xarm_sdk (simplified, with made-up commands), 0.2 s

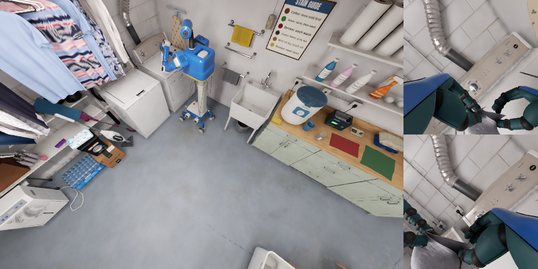R 628 -38 1132, 36 93 0, 93 -36 -1, 22, tips 15 28 124, 21 65 126, 4 65 125. L 609 -12 1211, 30 -5 -95, -95 7 -30, 0, tips 13 -31 125, 22 -45 124, 3 -46 125. Base. Camera -995 1319 2350, 27 -40 -88, -82 -57 1
right.set_servo_cartesian([628.2, -37.8, 1132.0, -83.8, -89.6, -27.4])
right.set_gripper_position(198)
right.move_thumb(15.2, 27.9, 124.5)
right.move_index(21.0, 65.2, 125.5)
right.move_middle(4.2, 65.3, 124.8)
left.set_servo_cartesian([608.6, -11.9, 1210.6, -162.5, -1.5, -94.5])
left.set_gripper_position(0)
left.move_thumb(13.5, -31.4, 124.7)
left.move_index(22.0, -45.0, 123.8)
left.move_middle(3.3, -46.1, 125.4)
base.move(0.0, 0.0, 0.0)

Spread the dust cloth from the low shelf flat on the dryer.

right.set_servo_cartesian([628.0, -38.2, 1131.4, -84.5, -89.6, -26.7])
right.set_gripper_position(201)
right.move_thumb(15.3, 27.4, 123.7)
right.move_index(21.0, 65.0, 124.9)
right.move_middle(4.2, 66.0, 124.8)
left.set_servo_cartesian([608.6, -11.7, 1210.5, -162.6, -1.5, -94.5])
left.move_thumb(17.6, -54.7, 116.8)
left.move_index(19.1, -34.3, 118.6)
left.move_middle(4.5, -40.2, 122.2)
base.move(0.0, -0.1, 0.0)
